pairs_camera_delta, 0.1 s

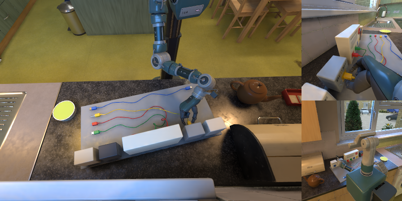R 200 112 729, 14 91 40, -98 19 -9, 17, tips 15 24 124, 15 70 126, 7 43 74, -10 40 66, -22 39 59. Base. Camera 769, -3 -46 -89

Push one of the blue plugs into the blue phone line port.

position x=+0 y=-1 z=-1 grip=+1 thumb thumb_x=+0 thumb_y=+0 thumb_z=+0 index index_x=+0 index_y=+0 index_z=+0 middle middle_x=+0 middle_y=+1 middle_z=+0 ring ring_x=+0 ring_y=+1 ring_z=+0 little little_x=+0 little_y=+0 little_z=+0 | base forward=+0 left=+0 turn_left=+0.0
